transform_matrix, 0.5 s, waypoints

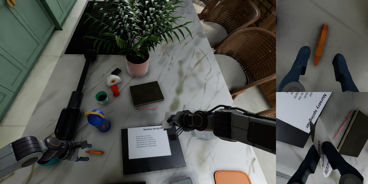R 365 -168 145, 27 32 -91, 58 70 42, 2. L 278 231 54, -6 -44 -90, -99 14 0, 39. Base. Camera 226 -5 680, 49 -4 -87, -8 -100 0
right matrix: -0.768 0.580 0.274 0.365 0.641 0.696 0.324 -0.168 -0.003 0.424 -0.906 0.145; gripper: 0.002
left matrix: -0.126 -0.990 -0.060 0.278 -0.888 0.139 -0.439 0.231 0.443 -0.002 -0.897 0.054; gripper: 0.039
base: 0.000 0.000 0.000

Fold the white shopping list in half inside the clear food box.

right matrix: -0.768 0.580 0.273 0.365 0.641 0.696 0.324 -0.169 -0.002 0.424 -0.906 0.145; gripper: 0.004
left matrix: -0.143 -0.989 -0.043 0.279 -0.954 0.149 -0.259 0.235 0.263 0.004 -0.965 0.032
